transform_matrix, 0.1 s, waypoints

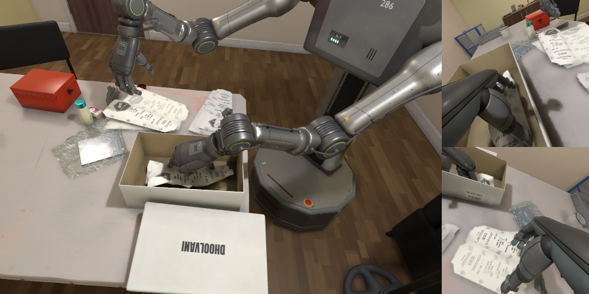R 720 -396 852, -30 -7 -95, 87 39 -30, 76, tips 12 -9 147, 25 84 149, 5 85 149, -15 82 144, -33 82 131. L 735 -72 740, -11 -17 -98, -83 56 -1, 77, tips 18 10 148, 25 -121 149, 7 -48 76, -12 -44 70, -25 -45 64. Camera 997 336 1367, -46 -49 -74, -78 62 7
right matrix: -0.395 0.869 -0.298 0.720 0.917 0.391 -0.075 -0.396 0.051 -0.303 -0.952 0.852; gripper: 0.076; thumb: 0.012 -0.009 0.147; index: 0.025 0.084 0.149; middle: 0.005 0.085 0.149; ring: -0.015 0.082 0.144; little: -0.033 0.082 0.131
left matrix: -0.552 -0.826 -0.110 0.735 -0.808 0.563 -0.174 -0.072 0.206 -0.008 -0.979 0.740; gripper: 0.077; thumb: 0.018 0.010 0.148; index: 0.025 -0.121 0.149; middle: 0.007 -0.048 0.076; ring: -0.012 -0.044 0.070; little: -0.025 -0.045 0.064

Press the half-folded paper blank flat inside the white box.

right matrix: -0.394 0.869 -0.298 0.721 0.918 0.390 -0.075 -0.396 0.051 -0.303 -0.952 0.852; ring: -0.015 0.082 0.145
left matrix: -0.552 -0.827 -0.110 0.735 -0.808 0.563 -0.174 -0.073 0.206 -0.007 -0.979 0.739; gripper: 0.076; thumb: 0.019 0.010 0.147; middle: 0.007 -0.048 0.077
